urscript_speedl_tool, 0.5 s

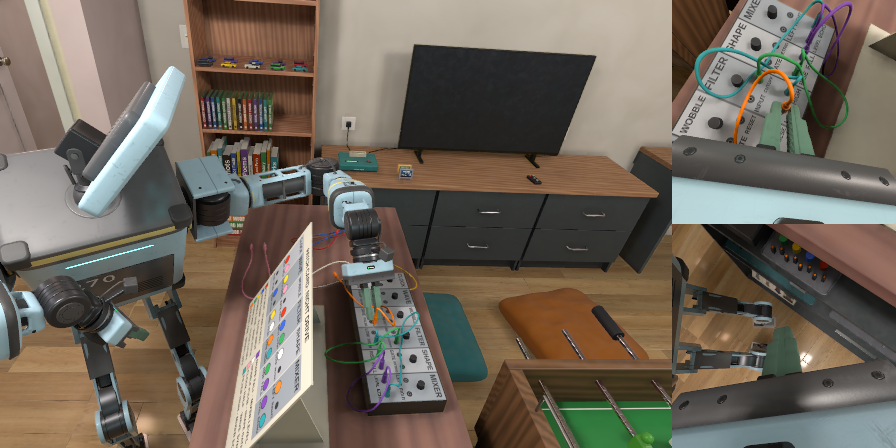R -377 721 613, 33 85 41, 78 1 -63, 0. L 132 686 671, 18 77 -62, -96 0 -28, 9. Base. Camera 781, 4 55 83, 100 -7 0

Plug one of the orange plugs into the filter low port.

speedl(in_tool([0.000, 0.000, 0.000, 0.00, 0.00, 0.00]), a=5) # right
rq_move(254) # right
speedl(in_tool([-0.007, -0.004, 0.011, 0.00, 0.00, 0.00]), a=5) # left
rq_move(254) # left
set_base([0.000, 0.000, 0.000])
